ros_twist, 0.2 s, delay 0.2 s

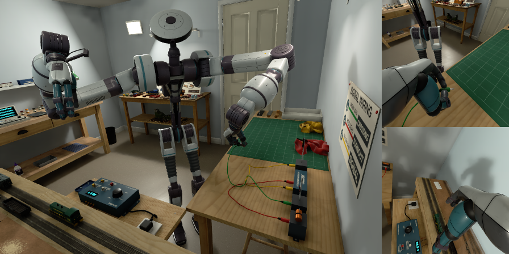R 504 -514 454, 0 0 -100, 100 0 0, 119, tips 21 -14 152, 30 130 154, 6 130 155. L 451 218 109, 6 44 -90, 92 33 23, 0, tips 24 -44 133, 28 -70 135, 9 -55 79. Base. Camera 1325 -326 616, -89 28 -35, 32 94 -8

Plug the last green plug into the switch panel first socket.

right_twist: {linear: {x: 0.000, y: 0.000, z: 0.000}, angular: {x: 0.00, y: 0.00, z: 0.00}}
right_gripper: {position: 0.119}
right_thumb: {thumb_x: 0.000, thumb_y: 0.000, thumb_z: 0.000}
right_index: {index_x: 0.000, index_y: 0.000, index_z: 0.000}
right_middle: {middle_x: 0.000, middle_y: 0.000, middle_z: 0.000}
left_twist: {linear: {x: 0.158, y: 0.062, z: -0.001}, angular: {x: 0.12, y: 0.02, z: -0.68}}
left_gripper: {position: 0.000}
left_thumb: {thumb_x: 0.000, thumb_y: 0.000, thumb_z: 0.000}
left_index: {index_x: 0.000, index_y: 0.000, index_z: 0.000}
left_middle: {middle_x: 0.000, middle_y: 0.000, middle_z: 0.000}
cmd_vel: {linear: {x: 0.000, y: 0.000}, angular: {z: 0.00}}
